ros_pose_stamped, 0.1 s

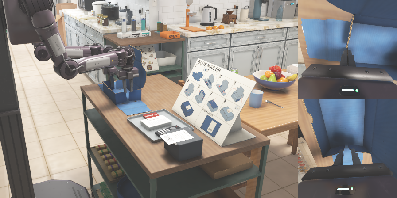R 502 -91 936, 1 0 -100, 100 -1 1, 25. L 482 124 901, 5 0 -100, 0 -100 0, 2. Base. Camera -98 -1612 1545, 40 84 -38, 90 -43 -1
right_pose: {position: {x: 0.5019, y: -0.0912, z: 0.9358}, orientation: {x: 0.712, y: 0.702, z: 0.006, w: 0.002}}
right_gripper: {position: 0.0252}
left_pose: {position: {x: 0.4821, y: 0.1244, z: 0.9007}, orientation: {x: 1.000, y: 0.001, z: 0.026, w: 0.001}}
left_gripper: {position: 0.0020}
base: {forward: 0.0000, left: 0.0000, turn_left: 0.000}

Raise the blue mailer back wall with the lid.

right_pose: {position: {x: 0.5033, y: -0.0823, z: 0.9219}, orientation: {x: 0.712, y: 0.702, z: 0.000, w: -0.002}}
right_gripper: {position: 0.0258}
left_pose: {position: {x: 0.4789, y: 0.1264, z: 0.8901}, orientation: {x: 1.000, y: -0.003, z: 0.024, w: -0.001}}
left_gripper: {position: 0.0160}
